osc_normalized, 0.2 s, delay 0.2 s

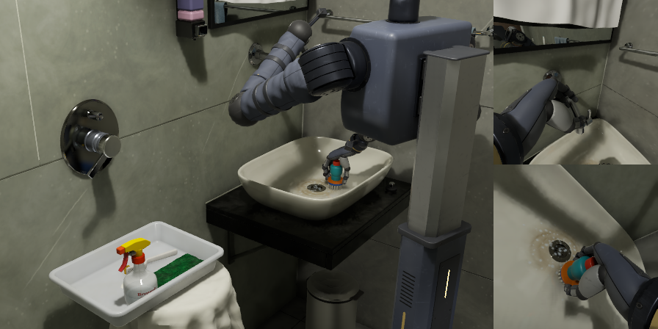R 485 -245 774, 0 0 -100, 96 28 0, 50, tips 15 15 124, 21 80 125, 4 79 125, -13 73 122, -27 75 109. L 573 -138 1213, 22 -64 -74, -97 -3 -26, 20, tips 15 -23 124, 16 -72 126, 6 -43 74, -10 -40 66, -22 -39 59. Base. Camera -911 1148 1622, 75 -54 -38, -58 -81 0

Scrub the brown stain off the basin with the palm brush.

[0.184, 0.010, -0.001, 0.000, 0.000, 0.000, 0.26, 0.000, 0.000, 0.000, 0.000, 0.000, 0.000, 0.000, 0.000, 0.000, 0.000, 0.000, 0.000, 0.000, 0.000, 0.000, 0.000, 0.000, 0.000, 0.000, 0.000, 0.000, 0.60, 0.000, 0.000, 0.000, 0.000, 0.000, 0.000, 0.000, 0.000, 0.000, 0.000, 0.000, 0.000, 0.000, 0.000, 0.000, 0.000, 0.000, 0.000]
